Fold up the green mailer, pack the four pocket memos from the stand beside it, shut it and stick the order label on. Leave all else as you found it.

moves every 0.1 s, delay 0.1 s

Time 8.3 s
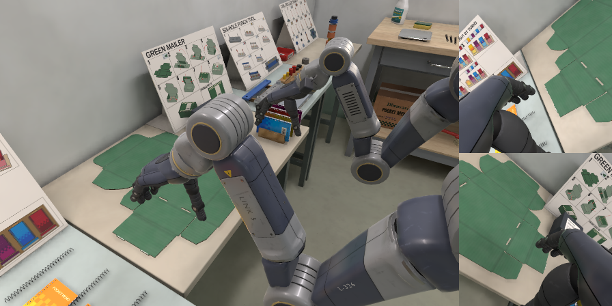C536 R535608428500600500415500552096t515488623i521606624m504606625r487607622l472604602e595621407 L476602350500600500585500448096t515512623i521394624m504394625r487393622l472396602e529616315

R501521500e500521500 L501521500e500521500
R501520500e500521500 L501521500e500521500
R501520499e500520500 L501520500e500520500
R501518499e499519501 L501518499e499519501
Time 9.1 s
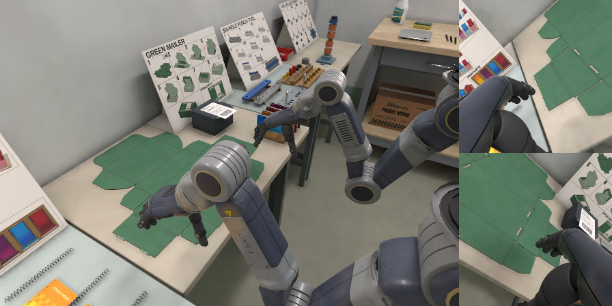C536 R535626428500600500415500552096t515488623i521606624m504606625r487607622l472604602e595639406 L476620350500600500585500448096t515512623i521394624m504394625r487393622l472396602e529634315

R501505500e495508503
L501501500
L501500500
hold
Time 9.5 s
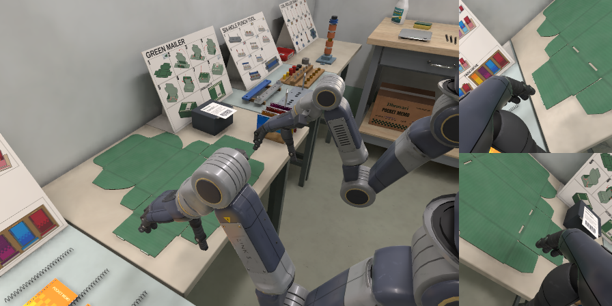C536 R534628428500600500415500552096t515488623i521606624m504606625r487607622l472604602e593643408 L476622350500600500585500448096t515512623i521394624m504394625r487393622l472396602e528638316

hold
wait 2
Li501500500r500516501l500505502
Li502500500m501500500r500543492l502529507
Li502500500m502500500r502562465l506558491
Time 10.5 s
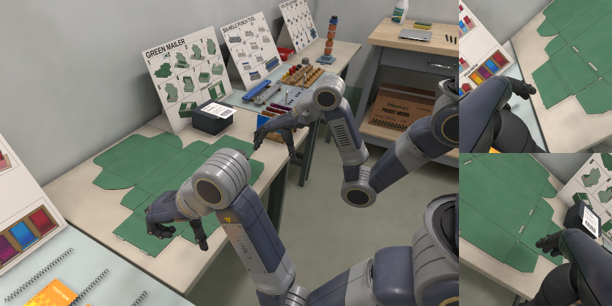C536 R535628428500600500415500552096t515488623i521606624m504606625r487607622l472604602e593643407 L476623350500600500585500448096t515512623i523394624m506394625r490460574l479463573e528638315

R500500500t500502501i500498501m500498500r500498500l500498501 Lr500499496l500499495
R489498507502495501500t500510501i500490501m500489500r500489500l500492504 L495499505r500500498l501500498
R475497516504490503500t500511501i500489501m500488500r500488500l500492504 L489500511r500500498
R469497522505488503500t500513500i500488500m500488500r500489500 L485500514r500500498l500500499
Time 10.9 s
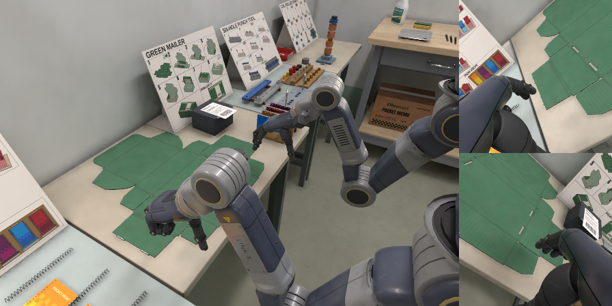C536 R532628429500600501413499550095t515492624i521601625m504603625r488603622l472601604e593643408 L475622351500600500585500448096t515512623i523394624m506394625r490460568l479461560e528638316

R468497522506487503500t500512500i500489500m500488500r500488500l501494503 L484500515500500499500
R470498521506487504500t500513500i500489500m500488500r500488500l501487503 L485500514
R471499521506487504500t500514500i500489500m500488500r500488500l500482502 L486500514500500500500
R473500520506486504500t500512500i500489500m500488500r500488500l500486501 L485501514
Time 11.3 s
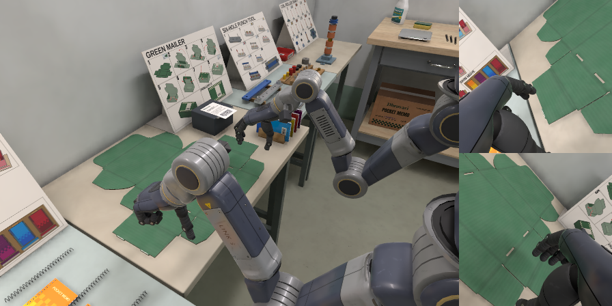C536 R518627439495600508405493532063t515508624i521586626m504586625r488586622l473591608e589639413 L468623357502600500585498448096t515512623i523394624m506394625r490460566l479461559e524634319

R474500519506486505500t500510500i500488500m500488500r500488500l500489500 L485502514
R475501519505487505500t500501500i500496500m500499500r500494500l500497500 L485502514500500500500
R476502519505487504500t501508499i500495499m500498499r500495500l500496500 L485502514499500500500
R477503517506487504500t500503500i500497500m500496500 L485503514
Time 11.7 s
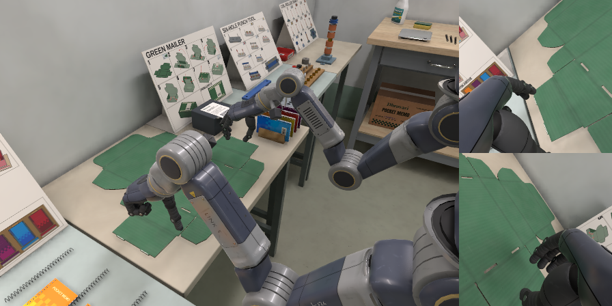C536 R506628448487598514402486511038t515520624i521573626m504573625r488572622l472574609e587636418 L462624364502600499585498448096t515512623i523394624m506394625r490460566l479461559e522631321

R479504517506487504500t500503500m500495500 L486504514500500500500
R480505516506487504500t500501500i500499500m500500501 L486504514
R481506515506487504500t501513497i500493498m500498499 L486505514500500499500
R483507515506487504500t500501500i500498500m500499500 L486506513
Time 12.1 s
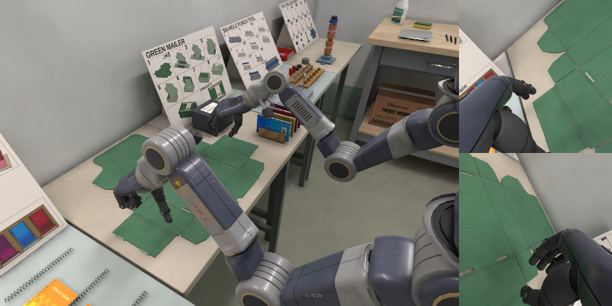C536 R496629456479596519402481490032t515524624i521570625m504571625r488570622l472572609e584632422 L455626370503600498585497448096t515512623i523394624m506394625r490460566l479461559e519627324

R485507515506487504500t500505499i500496500m500497499 L486508513
R486508513505486504500t499494501i500503501m500500501 L487510512500500500500
R486509512505486504500t499496501 L488511511499500500500
R488510512506487504500 L489513510499500500500
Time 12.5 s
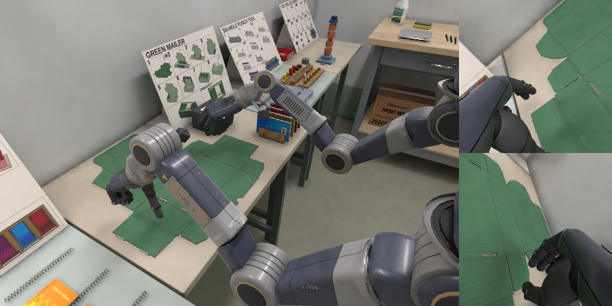C536 R488633462470593522408478468024t516529623i521566625m504569625r488570622l472572609e583628426 L448630376505600498585495448096t515512623i523394624m506394625r490460566l479461559e517624326

R490511511506487504500 L491516509500500499500
R490512511506487504500m500500499 L493518506500500499500
R491512510505487504500 L496518503500500499500
R495508506504492503500 L499513501
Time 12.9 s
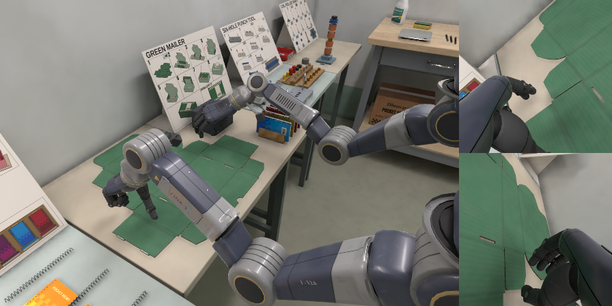C536 R482638468461589523417477448030t515525624i521569625m504570626r488570622l472572609e581623430 L444637381506600496585493448096t515512623i523394624m506394625r490460566l479461559e516622328

R500502501502497501500
L501500499
hold
hold
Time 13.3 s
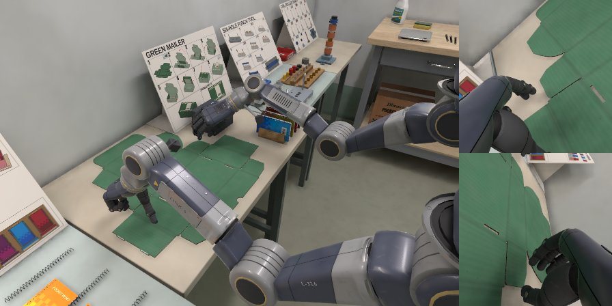C536 R481640470457587523422477442030t515524624i521569625m504570625r488570622l472572609e580621431 L444640381507600496585492448096t515512623i523394624m506394625r490460566l479461559e517623327

hold
L501499499
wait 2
R501506499 L502506499
R502514499 L502514499
R502518499 L502518499
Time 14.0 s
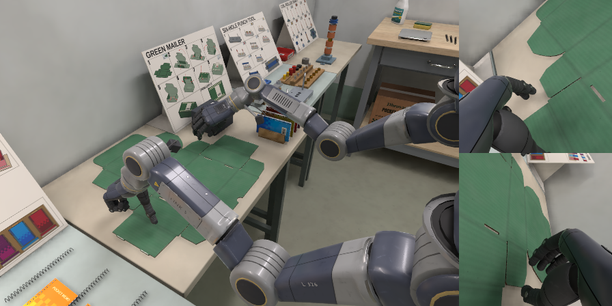C536 R481641470457587523422477442030t515524624i521569625m504570625r488570622l472572609e580621431 L444641381507600496585492448096t515512623i523394624m506394625r490460566l479461559e517624327

R501516500 L502516499499500500500
R501509499 L502509499
L502506499
Rt503497501
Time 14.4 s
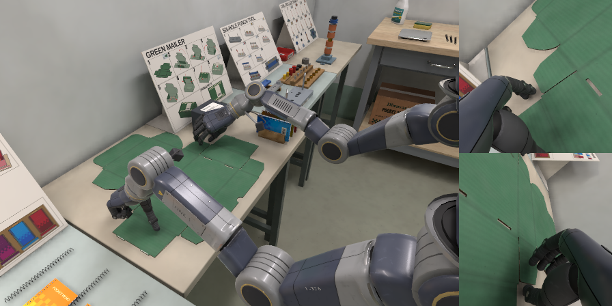C536 R482646470457587523422477442028t512526624i521569625m504570625r488570622l472572609e581623430 L444646381505600496585493448096t515512623i523394624m506393625r490460566l479461559e519626326

Rt504497501
R500505499t505496501 L502505500m501501501
R502502497 L508502501
R505500493499499499500t506496501 L515499500
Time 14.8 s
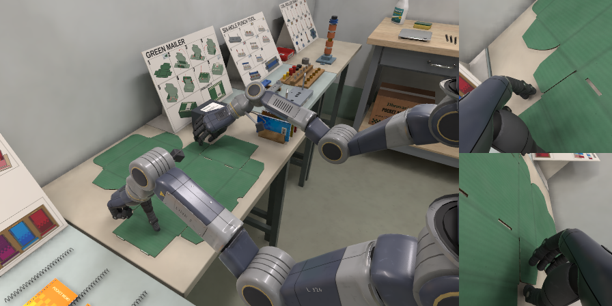C536 R482646470457587523422477442028t512526624i521569625m504570625r488570622l472572609e580623430 L445646381505600496585494448096t515512623i523394624m506392625r490460566l479461559e519626326

R512500488t507496501 L522499494
R519500483499499500500 L525499486500499499500m501503501
R522501481t506497501 L526500481m500503501
R522501482500499500500t505497501 L525500481499499499500i501500500
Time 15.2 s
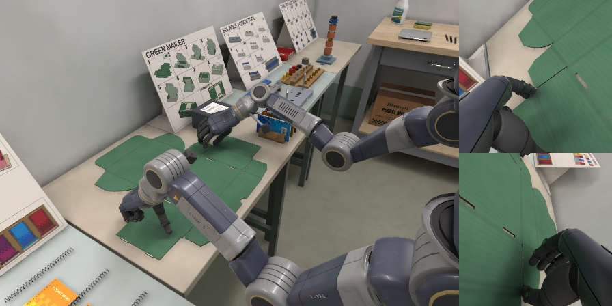C536 R487646464457587522423477441030t515524624i521569625m504570625r488570622l472572609e584628427 L453646377505600496586494449096t515512623i523394624m507393625r490460566l479461559e524632324

R521502482500498499500 L524500481499499499500
R521502482 L524500481
R521503482499499499500 L524500481500499499500m499502500
R521503482499499500500 L524500481
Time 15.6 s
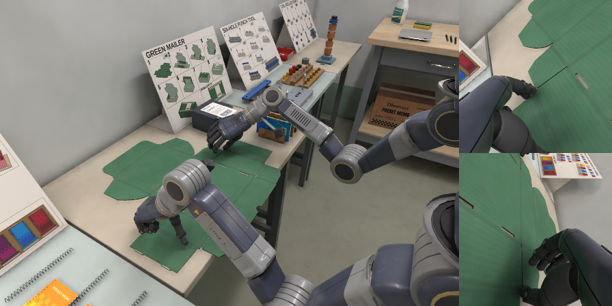C536 R495646457457587522424477439031t516524625i521569625m504570625r488570622l472572609e590635422 L464646369506600496586493450096t515512623i524394624m507393626r490460566l479461559e530638319

R522502482499498500500t504498500 L524500482499498499500
R522502482t504498500 L524500482
R521503482499499499500 L524501482500499499500
R520500482499499499500t503498500 L522499484
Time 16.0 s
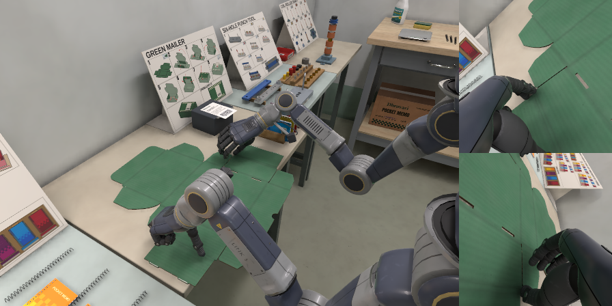C536 R504646449456587521425477438030t516524624i521569625m504570625r488570622l472572609e597641417 L474646361506600496587493452096t515512623i524394624m506394625r490460566l479461559e537644315

R516490485496499500500 L514488495502498499500
R513479487492500502500 L505477509505497499500
R518475482491500503500t499501500 L503474524507496500500m500499500
R526478474491500502500t497502500 L505478535507496500500
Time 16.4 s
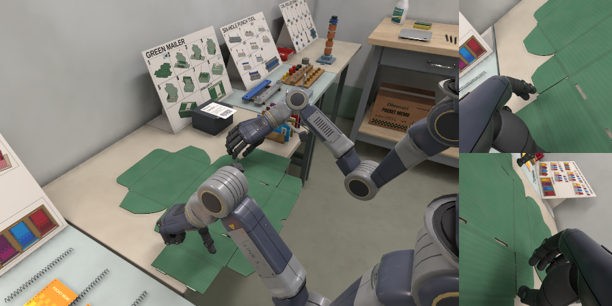C536 R511640442454588514426471439032t519522624i521569625m504570625r488570622l472572609e600644414 L479640361507600502589495455096t515512623i524394624m506395626r490460566l479461559e539644314

R532483466491500502500t497502500 L509484543507496500500
R535488462491500502500 L511490549508496500500
R535493460491500502500 L512497551508496500500
R535497459492500502500 L512502551508496501500
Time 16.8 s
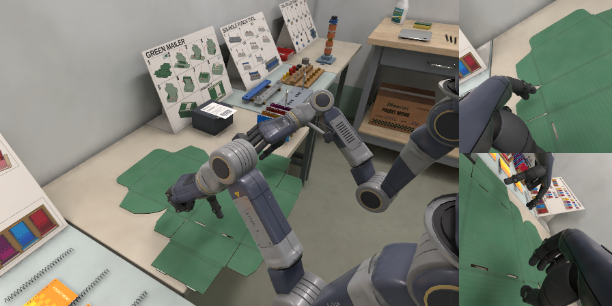C536 R524633427451587503427461444030t516524624i521569625m504570625r488570622l472572609e607648407 L483634382507599513592499460096t515512623i524394624m506394626r490460566l479461559e536641322

R534500458491500503500 L512508548509496501500
R533503457491500503500 L511514541509496500500
R532508457490500502500 L509518527508496500500
R529512457489499503500 L505519514507497501500
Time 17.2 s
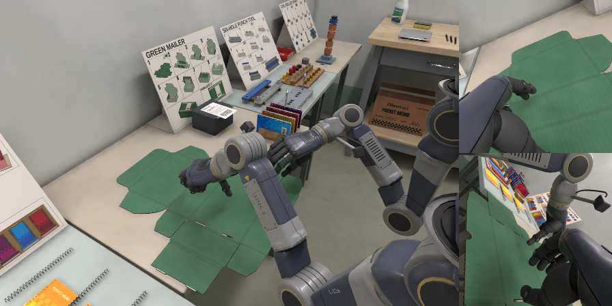C536 R538634408447584492429450450030t515524624i521569625m504570625r488570622l472572609e621652390 L488638402506597525594504466096t515512623i524394624m506394626r490460566l479461559e540640328

R522517461488500503500 L502518505505498501500
R515522468488500503500 L501516501
R507527477487500504500 L500516499
R500528485487500504500 L500515499
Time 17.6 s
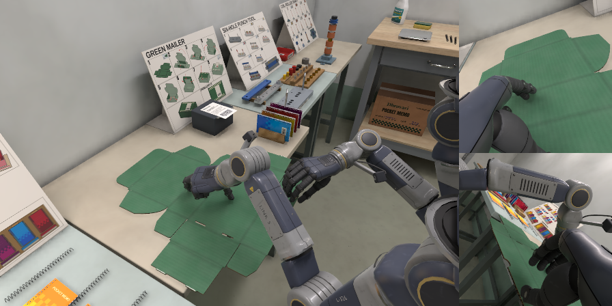C536 R546642392442579477432439460030t515524624i521569625m504570625r488570622l472572609e639648369 L489646405504595531595506469096t515512623i524394624m506394626r490460566l479461559e544643325

R499518493492500502500 L501510499
R499506498 L502510500m500499500
Lt498498501
hold
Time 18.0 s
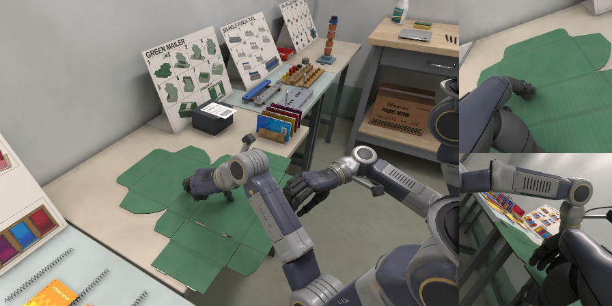C536 R546648389440574470434433467030t515524624i521569625m504570625r488570622l472572609e643645363 L488647404504595532595506469096t516514622i524394624m506394625r490460566l479461559e545643324

Lt498497501
Lt498496501
R500499501
Lt498495501m500498500
R500500501
